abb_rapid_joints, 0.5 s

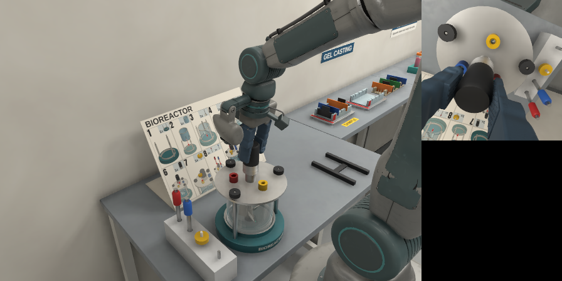R joints 4 -11 132 2 49 -7, 377 -17 255, 17 1 -99, -4 100 1, 40. Torso joints 149. Base. Camera -100 491 698, 67 -56 -49, -66 -75 -4
MoveAbsJ [3.8,-10.8,132.1,1.8,48.9,-7.0], vmax, fine, tool0;
g_MoveTo 40.2;
Set_torso [149.5];
Set_base [0.0,0.0,0.0];

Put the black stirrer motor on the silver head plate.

MoveAbsJ [3.8,-9.0,134.7,1.9,44.4,-7.1], vmax, fine, tool0;
g_MoveTo 30.7;
Set_base [0.2,0.2,0.0];
